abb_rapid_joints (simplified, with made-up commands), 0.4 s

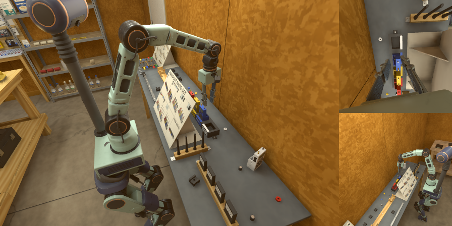R joints 1 18 8 96 -2 65 87, 507 54 1042, 1 1 -100, -98 -20 -1, 36. Torso joints 330. Base. Camera 114 -658 1590, 18 77 -61, 95 -30 -9
MoveAbsJ [0.7,18.4,8.5,96.3,-2.3,64.9,86.6], v10, fine, tool0;
g_MoveTo 36.3;
Set_torso [330.2];
Set_base [0.0,0.0,0.0];

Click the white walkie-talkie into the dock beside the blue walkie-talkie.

MoveAbsJ [15.8,21.2,10.0,90.8,-2.2,66.2,38.6], v400, fine, tool0;
g_MoveTo 42.3;
Set_base [-0.2,0.2,0.0];
